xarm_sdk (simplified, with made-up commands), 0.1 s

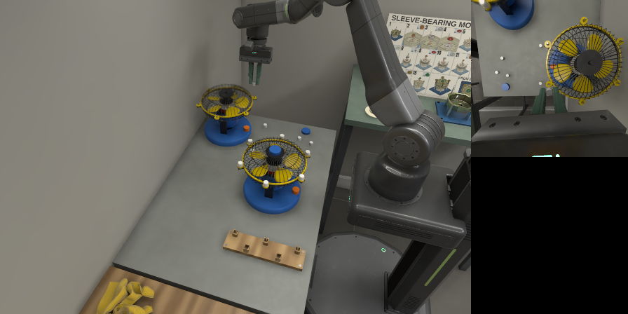R 570 -260 215, -2 21 -98, 100 6 -1, 14. Base. Camera 287 779 862, 24 -68 -69, -95 -31 -2
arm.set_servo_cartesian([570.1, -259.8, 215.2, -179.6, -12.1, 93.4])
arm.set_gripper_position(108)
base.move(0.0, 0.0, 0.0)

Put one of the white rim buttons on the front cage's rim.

arm.set_servo_cartesian([615.6, -286.0, 213.0, -179.9, -11.9, 91.7])
arm.set_gripper_position(0)
base.move(-0.1, 0.0, 0.0)
